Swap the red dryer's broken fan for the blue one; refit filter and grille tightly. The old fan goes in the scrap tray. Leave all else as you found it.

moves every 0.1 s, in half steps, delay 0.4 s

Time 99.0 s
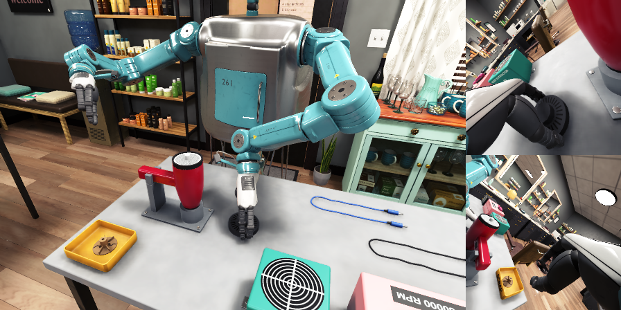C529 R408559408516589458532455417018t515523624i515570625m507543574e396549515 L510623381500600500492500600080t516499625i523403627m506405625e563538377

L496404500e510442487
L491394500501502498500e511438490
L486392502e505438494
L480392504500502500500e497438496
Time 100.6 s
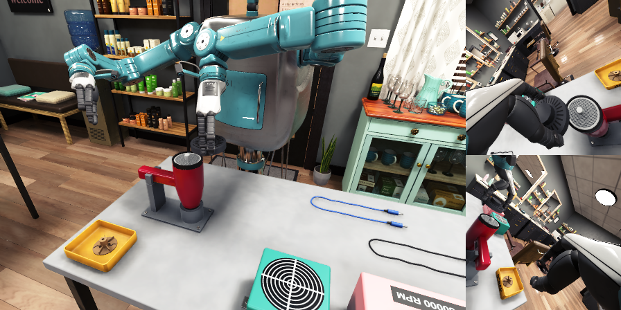C529 R408559408516589458532455417018t515523624i515570625m507543574e396549515 L484563386500600501494499600079t515499625i523405627m506406625e546500379

hold
hold
hold
hold
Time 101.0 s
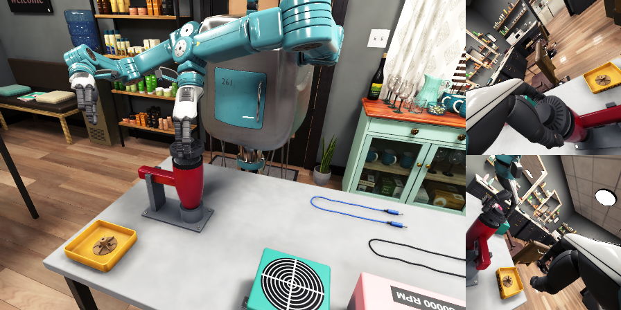C529 R408559408516589458532455417018t515523624i515570625m507543574e396549515 L473568389501600501495500600079t515499625i523405627m506406625e535501383

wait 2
L500500500500480500500
L500500500500456500500
L499500502500438500500
L500500500500428500500e453496529
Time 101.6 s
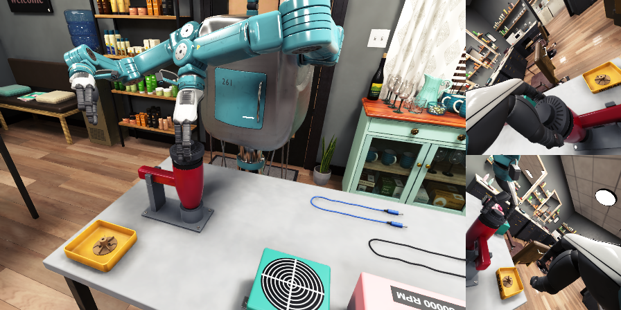C529 R408559408516589458532455417018t515523624i515570625m507543574e396549515 L473569389500600500495500600079t515499625i523405627m506406625e535501383

L500500500500432500500e457486530
L500498500498444499500e466490526
L500502500500462500500
L500506500500476500500
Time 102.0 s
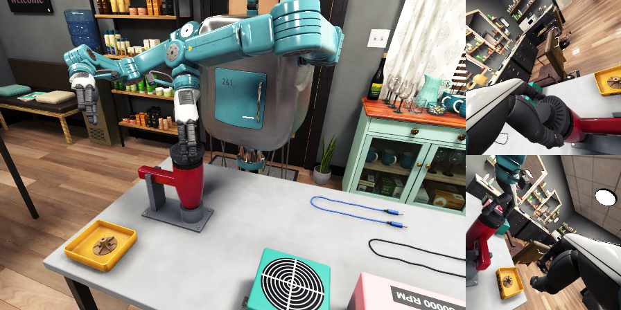C529 R408559408516589458532455417018t515523624i515570625m507543574e396549515 L473569389500600501469499595079t515499625i523405627m506406625e530504385

L502512501500478500500e490522502
L502512501498476499500e492538498
L500514500500472500500e492544498
L500514500500470500500e490540502
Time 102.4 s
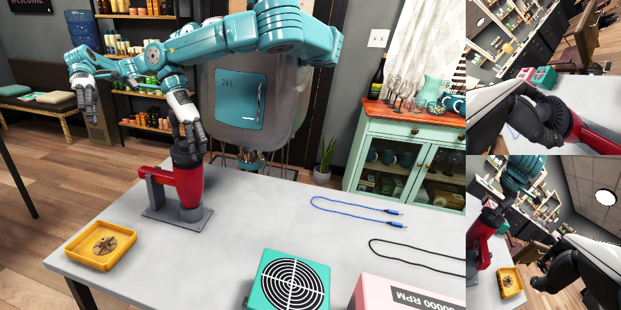C529 R408559408516589458532455417018t515523624i515570625m507543574e396549515 L473570389500600500434500575079t515499625i523405627m506406625e523502390

L500512500500472500500e492532503
L500510500500478500500e494518504
L501510498500484500500
L501510498500490500500
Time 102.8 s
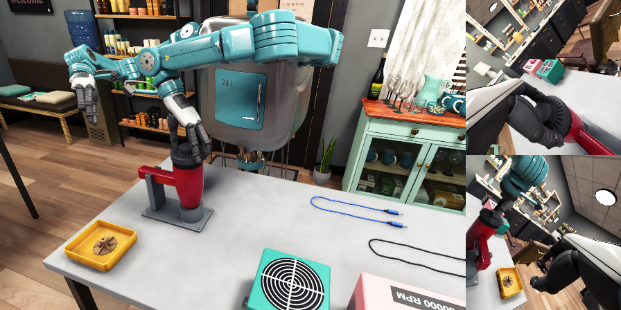C529 R408559408516589458532455417018t515523624i515570625m507543574e396549515 L474572389500600500421500562079t515499625i523405627m506406625e521509390

L500510500
hold
Lt505473500i499505501
hold
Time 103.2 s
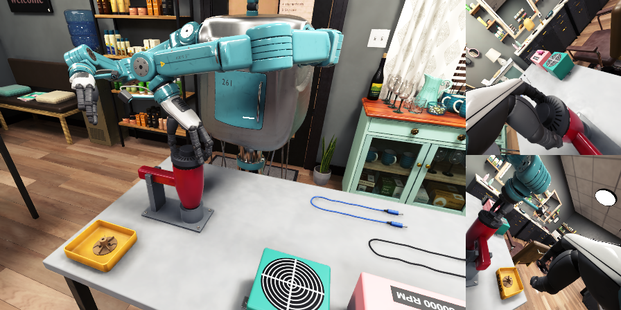C529 R408559408516589458532455417018t515523624i515570625m507543574e396549515 L473574389500600500412500548079t513499625i524405627m506406625e520513391

Lm501515499
L500504500500504500500
L500504500500512500500
L500504500500528500500
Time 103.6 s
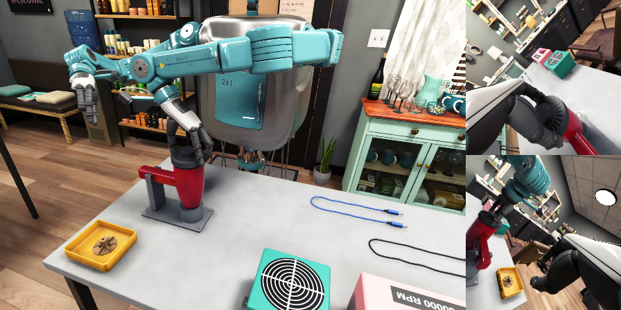C529 R408559408516589458532455417018t515523624i515570625m507543574e396549515 L473574388500600500411500546079t514500625i524405627m506406625e520514391

L500504500500548500500e516476490
L501506498500572500500
L501506498500594500500e543464474
L503504499502608501500
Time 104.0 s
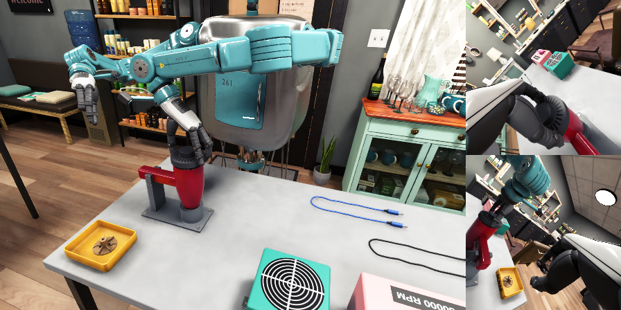C529 R408559408516589458532455417018t515523624i515570625m507543574e396549515 L473574389500600500413500549079t516500625i524405627m506406625e520513391

L503506499503612499500e567466465
L503506499501612498500
L502506501500612500500
L502506501500614500500e591486468
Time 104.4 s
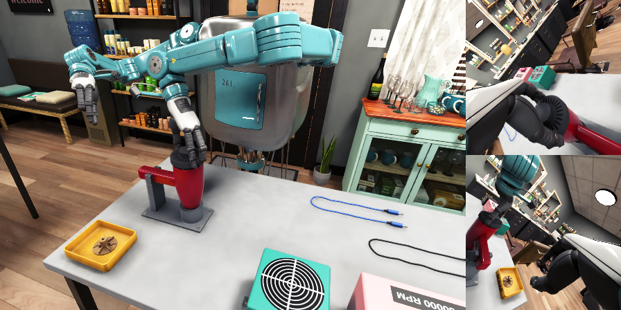C529 R408559408516589458532455417018t515523624i515570625m507543574e396549515 L473574389500600499445500583079t516500625i524405627m506406625e525508388

L503506499501614498500
L502506501501612498500e595496476
L502506501500612500500
L504506502500604500500e565492493
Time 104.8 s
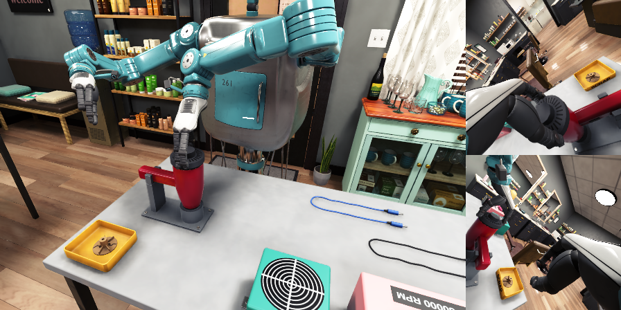C529 R408559408516589458532455417018t515523624i515570625m507543574e396549515 L473574389500600500520500598079t516500625i524405627m506406625e540502381

L503506499500586500500
L501506498503570499500
L503506499503564499500
L501506498500562500500
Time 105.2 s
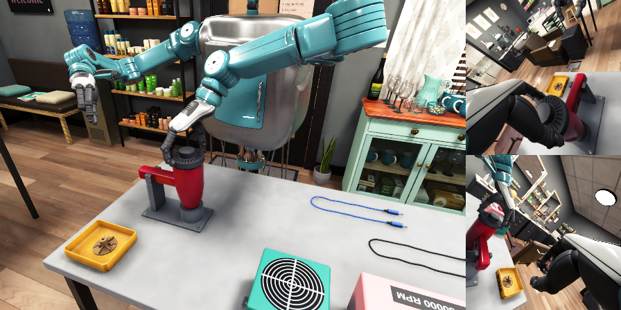C529 R408559408516589458532455417018t515523624i515570625m507543574e396549515 L473574389501600500584500554079t516500625i524405627m506406625e558501376

L500506500500562500500t499474499e510558487
L500506500500562500500e509584485
L500506500500568500500e496598489
L500506500500584500500
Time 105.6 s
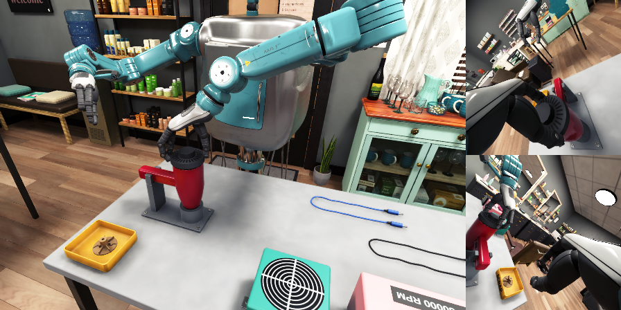C529 R408559408516589458532455417018t515523624i515570625m507543574e396549515 L473575389500600500600500503079t516499625i524405627m506406625e563498376

L502506501501600498500
L500506500501610498500
L500506500500612500500
L500506500500612500500
